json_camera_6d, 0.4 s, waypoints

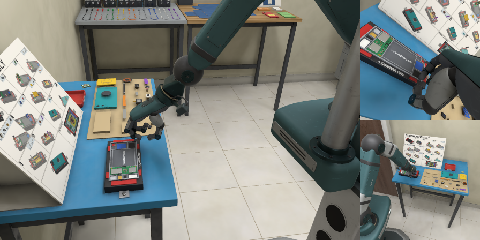R -98 56 858, -2 85 53, -100 -5 4, 6, tips 18 32 106, 18 62 108, 7 44 74. Base. Camera 542, 3 -85 -53
{"arm": {"position": [-0.098, 0.056, 0.858], "rotation": [-0.065, 0.523, -0.850, -0.998, -0.053, 0.044], "gripper": 0.006, "thumb": [0.018, 0.032, 0.106], "index": [0.018, 0.062, 0.108], "middle": [0.007, 0.044, 0.074]}, "base": [0.000, 0.000, 0.000]}

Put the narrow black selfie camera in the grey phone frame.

{"arm": {"position": [-0.099, 0.055, 0.859], "rotation": [-0.066, 0.523, -0.849, -0.998, -0.053, 0.045], "gripper": 0.006, "thumb": [0.018, 0.031, 0.106], "index": [0.018, 0.062, 0.108], "middle": [0.007, 0.044, 0.074]}, "base": [0.022, -0.001, -0.050]}
